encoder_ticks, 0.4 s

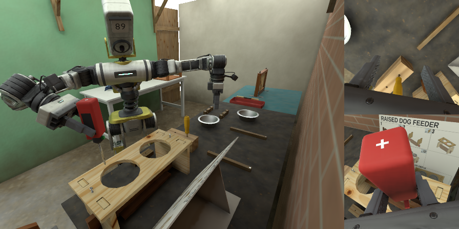R joints 81 45 -65 79 -66 63 -41, 583 -134 350, 30 76 -57, 93 -37 0, 42. L joints 110 83 -101 108 -85 97 -93, 370 410 262, 0 0 -100, 88 -48 -1, 72. Torso joints 464. Base. Camera 1041 -51 561, -87 29 -40, 33 94 -4
2970,2557,1305,2943,1296,2759,1585,42,3297,2990,896,3281,1081,3157,991,72,464,0,0,2048

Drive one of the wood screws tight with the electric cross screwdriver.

2954,2550,1306,2840,1288,2742,1538,32,3297,2991,896,3282,1081,3157,991,72,464,0,0,2048
